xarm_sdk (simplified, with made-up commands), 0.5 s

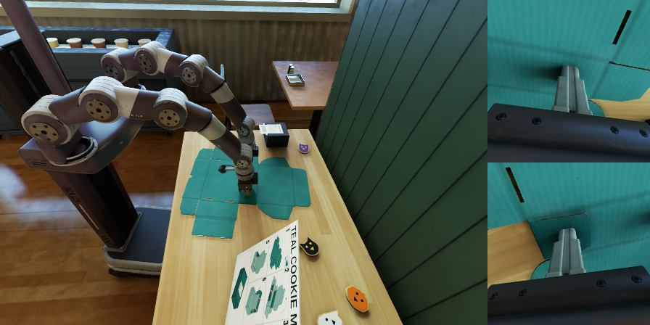R 586 -68 803, 11 11 -99, -1 99 11, 0. L 583 83 796, 11 0 -99, 0 100 0, 0. Base. Camera 598 -668 1545, -4 72 -69, 100 9 3
right.set_servo_cartesian([586.4, -67.9, 802.8, 173.6, 6.3, -179.9])
right.set_gripper_position(0)
left.set_servo_cartesian([583.4, 83.2, 796.3, -179.7, 6.5, 179.8])
left.set_gripper_position(0)
base.move(0.0, 0.0, 0.0)

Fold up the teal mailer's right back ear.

right.set_servo_cartesian([586.7, -96.5, 842.8, 175.6, 6.5, -180.2])
right.set_gripper_position(1)
left.set_servo_cartesian([582.3, 83.2, 790.3, -179.8, 6.5, 179.9])
left.set_gripper_position(2)
base.move(0.0, -0.1, 0.0)
